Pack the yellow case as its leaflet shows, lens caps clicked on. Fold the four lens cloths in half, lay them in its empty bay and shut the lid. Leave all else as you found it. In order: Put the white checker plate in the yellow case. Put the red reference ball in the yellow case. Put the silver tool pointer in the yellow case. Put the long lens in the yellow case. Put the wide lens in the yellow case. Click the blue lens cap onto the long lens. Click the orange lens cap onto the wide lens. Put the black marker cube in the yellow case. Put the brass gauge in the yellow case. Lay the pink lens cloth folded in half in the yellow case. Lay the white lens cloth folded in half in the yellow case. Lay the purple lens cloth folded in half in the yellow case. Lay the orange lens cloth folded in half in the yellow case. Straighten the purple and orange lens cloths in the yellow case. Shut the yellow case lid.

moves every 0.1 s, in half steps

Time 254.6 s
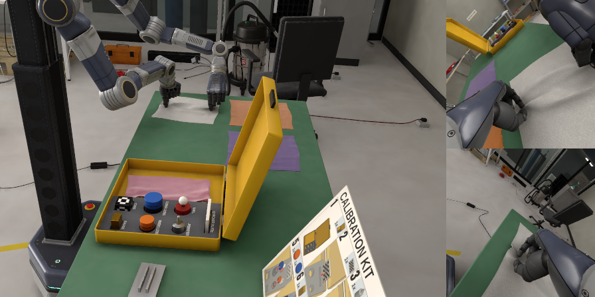C530 R450690664500600503509497600000t516539620i517555622m506544571r490540563l479539557e423638564 L497691660500600498509501600000t516460621i517444622m507457569r490460561l479461555e430627707

Rt500507499i500494499m500500497r500500497 Lt499509502i499493502m500500502r500500502l500500502
Rt500498501i499501501m500500497r500500497l501501498 Lt499513503i498489503m500501503r500500504l500500502
Rt500497502i499502502m500500497r500501497l500500498 Lt499512503i498490503m500501503r500500504
Rt500496502i500503502m500500497l500500498 Lm500500502l500500502
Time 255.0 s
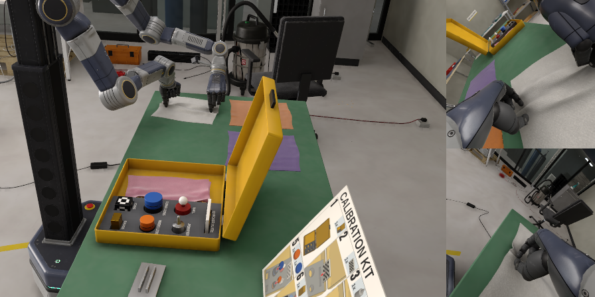C530 R450690664500600503509497600000t516538622i516555623m507544567r490541559l479540554e423638564 L496690660500600498509502600010t515471624i515434625m507457573r491460565l479461557e430627707

Rt499496502i499503502l500501498 Lt500507501i500495500m500499502
Rr500501500l500501500 Lt500506501i500496500l500500502
Rm500500502r500500501l500500502 Lt500506501i500497500
Ri500501500m500500503r500500503 Lt500507501i499500500
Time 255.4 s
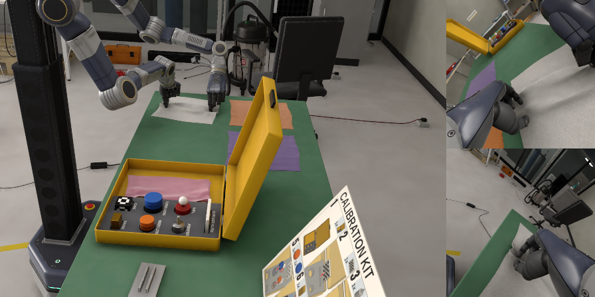C530 R450690664500600503509497600000t515536623i516558625m507544567r490541559l478541554e423638564 L496690660500600498509502600015t515473624i515430625m507456574r491460566l479461559e430627707

Rt500498501m500500502r500500502 Lt500503501i500502500
Rt500497501i500502500m500500502r500500502l500500502 Lt500497499i500504499
Rt499494501i499505501m500500504r500500502 Lt501490498i502510498m500500497r499500498l500500498
Rt500492501i499507501m500500505r499501503 Lt501485496i502514496r500500497l501500497
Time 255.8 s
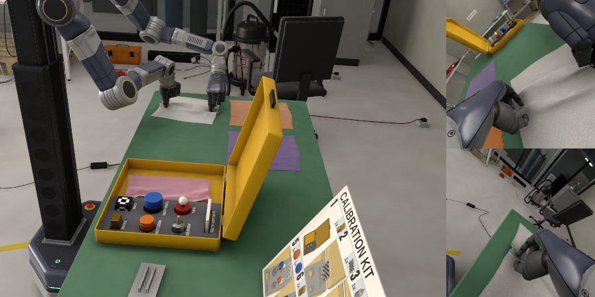C530 R450690664500600503509497600003t515535623i516561625m507543570r490541562l478541556e423638564 L497691660500600499509501600006t515468623i516438624m507456572r490460565l478461558e430627707

Rt499491501i499506500m500500505r499500503l500500502 Lm500500497r500500497
Rt500491501i500505500m499500502r500500502 Lt500495499i500503499m500500497r500500497l501499497
Rt500492501i500503500m499500501 Lt499513504i498489504m499500502r500500502l500500502
Rt500493501r500499501l500499501 Lt499516504i498486504m499500502r500499503l500501502
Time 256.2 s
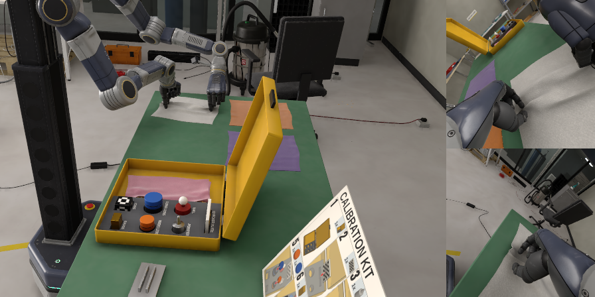C530 R450690664500600503509497600012t515529624i515567625m506543574r490541564l478541558e423638564 L496691660500600498509502600003t515465623i516439624m506456571r490460563l479461557e430627707

Rt500493501 Lt499512502i498491502l500501503
Rr500499501 Lt500508501i499495501m500500502r500500502l500500502
Rl501500501
Rt500495502 Lt500505501
Rt500495502l501500501
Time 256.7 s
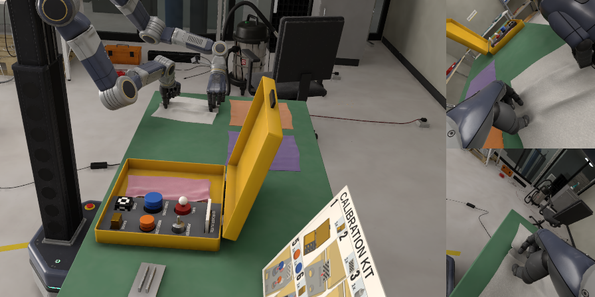C530 R450690664500600503509497600013t515527624i515567625m506543574r490540566l479540559e423638564 L496690660500600498509502600013t515473624i515433626m506457574r490460566l479461559e430627707

R499500499 L499498499
Rl500499500
hold
Li500501499
Lt500501500
Rt499500500 Lt500498500i500503500
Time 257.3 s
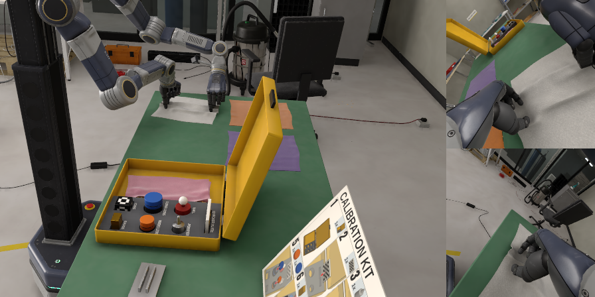C530 R450690664500600503509497600014t515527625i515567625m506543574r490540566l478539559e424638564 L497690660500600499509501600015t515475625i515433625m506456574r490460566l479461560e430627707

Rt500507498i500495499m500500499 L499502499t501490498i501509498m500500499r500500499l500500499
Rt500504499i500496500m501500500 Lt500495500i500503500m500500501r499500500l501500500
R499502499t500503500m500500501 Lt501491498i501505499m500500499r500500499l500500499
Rt500507499i500496499m500500501 Lt501484495i502513496m500500497r500500497l500499498
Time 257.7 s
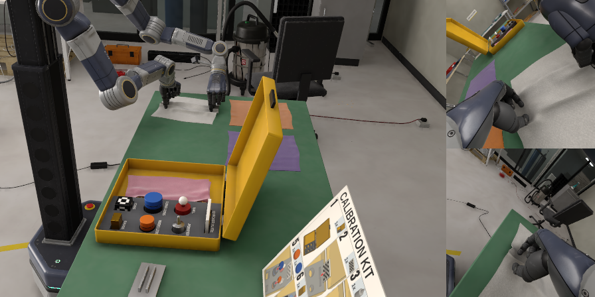C530 R450690664500600502509498600009t515529624i516563625m506543574r490540566l478539559e424638564 L497690660500600499509501600008t515470624i516438625m506457574r490460566l479461559e430627707

Rt500500501i499500500 Lt502476491i503522491l500500497
Rt500505498i500496499 Lt501483494i502516494m500500497r500500497l501499497
Rt500501500i500502501 Lt500495499i501504499m500500497r500500497
Rt500506499i500498500 Lt500494498i501506498m500500497r500500497l501499498
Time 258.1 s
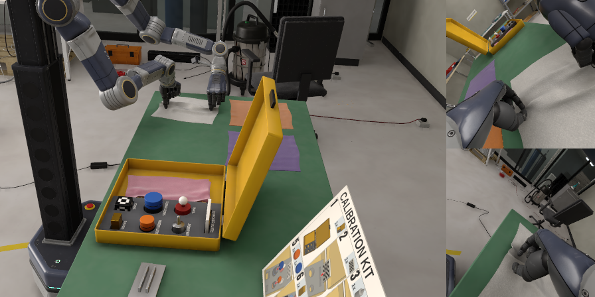C530 R450690664500600502509498600007t515530624i516561625m506543574r490540566l478539559e424638564 L497691660500600499509501600000t516460622i517446623m506456570r490460562l479460555e430627707

Rt499500500i500502501 Lt501491497i502509497m500500497r500500497l500500498
Rt500506499i500496499 Lt500493498i501507498m500500497r500500497l500500498
Rt501516495i502486495m500500497r500501498l501501498 Lt500495499i501505499m500500497l500500498
Rt500502500i500499500m500501500r500500501l501500500 Lt500497500i500503500m500500497r500499498l500499498
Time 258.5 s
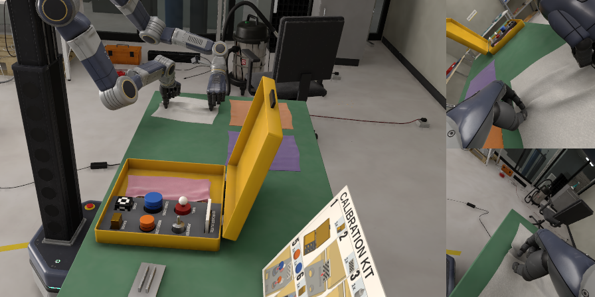C530 R450690664500600502509498600000t515535623i516556624m506543574r490540565l479539559e424638564 L497691660500600498509502600000t516461622i517446623m506456566r491460558l479460553e430627707

Rt501506498i501496499m500500499r500500499l500500499 Lt500499500i500501500m500499498
Rt501508497i501493498m500500497r500500497l500500497 Lt499500500i499500500r499498500
Rt501508497i501492497r500500497l501500497 Lt499500500i499499500m500500502l500500501
Rt501511496i502490496m500500497r500500497l501501497 Lr500500501
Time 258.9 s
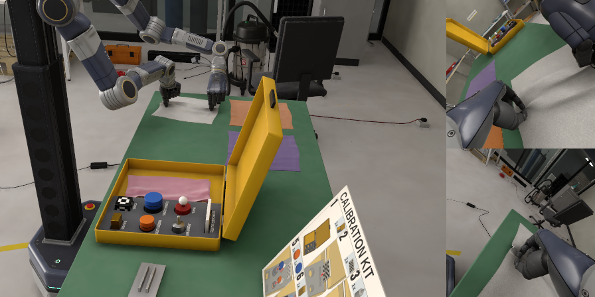C530 R450690664500600502509498600000t516539622i517554623m506544570r490540563l479539556e424638564 L497691660500600498509502600000t515461623i516446624m506455564r490458558l478459552e430627707

Rt501514495i502487495m500500497r500500497l501501498 Lt500501501i500498501r500500502l500500503
Rt502520492i503481491m500500497l500500498 Lt500503501i500497501m500501509r500502508l501502507
Rt503525488i505476487m500500497r500500497l500500498 Lt501494498i501506498m500501507r500501506l501502505
Ri504477488m500500497l500500498 Lt502485494i503515494m500500502r500500501l500501501
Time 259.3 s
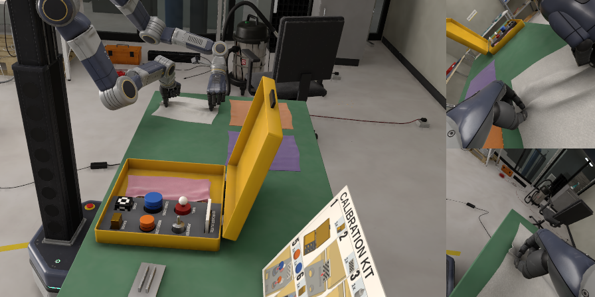C530 R450690664500600503509497600000t516540622i518553623m506544567r490540560l479540554e423638564 L497691660500600498509502600000t515461623i517446624m507457572r490460564l479461558e430627707

Rt502523490i503478489m500500497r500501498l500501498 Lt502482493i503517493m500500497r500500497l500500497
Rt503527487i505474486m500500497r500501498 Lt502477490i503521489r500500497
Rt503528486i505472484m500501498l500501499 Lt503471485i503527484m500500497r500500497l501499498
Rt504529485i506471483r499501499l500501499 Lt503470485i503528484m500500497r500500497l501499498
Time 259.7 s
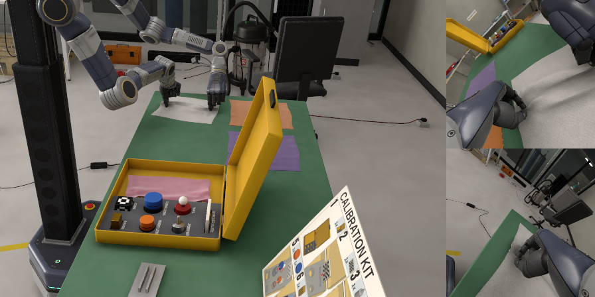C530 R450690664500600503509497600000t515541623i517554624m506544564r490541557l479541552e423638564 L497691660500600498509502600000t516460623i519447624m507457569r490460561l479461555e430627707

Rm500501499 Lm500500497l501499498
Ri506470483r500501499 Lm500500497r500499497l500499498
Rr500502499 Lt505469484i506529483m500500497l500500498
Ll500499498
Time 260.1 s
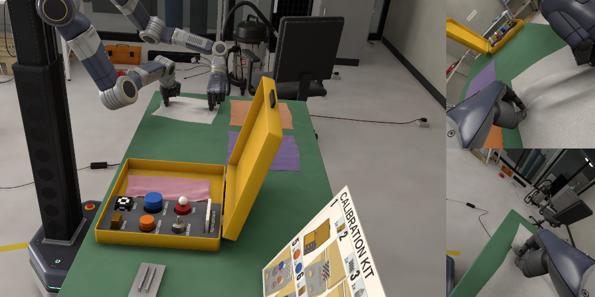C530 R450690664501600503509497600000t515542622i516555625m506545563r490542556l478542551e424638564 L496691660500600498509502600000t514460623i517447624m507457565r490459558l479459553e430627707

R497500497t504528486 Lm500499498r500499499l500499499
Ri506468482
Lm500499499r499499499
Rt504528485 Lm500499499r499499499
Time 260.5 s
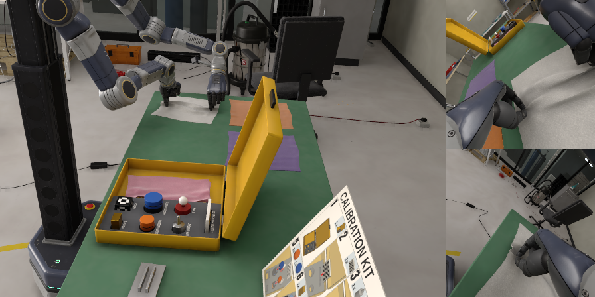C530 R450690664501600503509497600000t515543622i517555625m507545563r490543556l478542551e423638564 L497691660500600498509502600000t514460623i517447624m507456563r490458556l478458551e430627707

Ri506467481
Rt504529485
hold
R497502497
hold
